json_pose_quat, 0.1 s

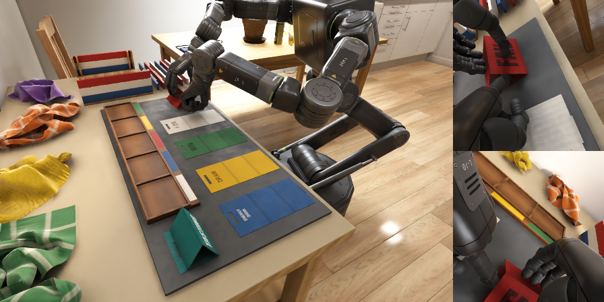R 609 87 786, 6 2 -100, 94 34 6, 35, tips 15 22 125, 21 72 126, 4 73 127, -12 72 122, -28 74 109. L 557 206 746, -10 18 -98, -46 86 21, 0, tips 26 -83 87, 27 -147 92, 5 -40 64, -10 -38 58, -21 -38 54. Base. Camera 646 974 1162, -18 -79 -58, -98 20 2
{"right": {"position": [0.609, 0.087, 0.786], "rotation": [0.018, 0.572, 0.820, 0.025], "gripper": 0.035, "thumb": [0.015, 0.022, 0.125], "index": [0.021, 0.072, 0.126], "middle": [0.004, 0.073, 0.127], "ring": [-0.012, 0.072, 0.122], "little": [-0.028, 0.074, 0.109]}, "left": {"position": [0.557, 0.206, 0.746], "rotation": [0.026, 0.243, -0.964, -0.101], "gripper": 0.000, "thumb": [0.026, -0.083, 0.087], "index": [0.027, -0.147, 0.092], "middle": [0.005, -0.040, 0.064], "ring": [-0.010, -0.038, 0.058], "little": [-0.021, -0.038, 0.054]}, "base": [0.000, 0.000, 0.000]}

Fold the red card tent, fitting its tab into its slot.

{"right": {"position": [0.597, 0.083, 0.787], "rotation": [0.006, 0.572, 0.820, 0.010], "gripper": 0.034, "thumb": [0.016, 0.022, 0.125], "index": [0.021, 0.071, 0.126], "middle": [0.004, 0.071, 0.126], "little": [-0.028, 0.075, 0.109]}, "left": {"position": [0.555, 0.210, 0.738], "rotation": [0.032, 0.243, -0.961, -0.127], "thumb": [0.027, -0.083, 0.087], "index": [0.026, -0.134, 0.106], "ring": [-0.010, -0.037, 0.059]}}
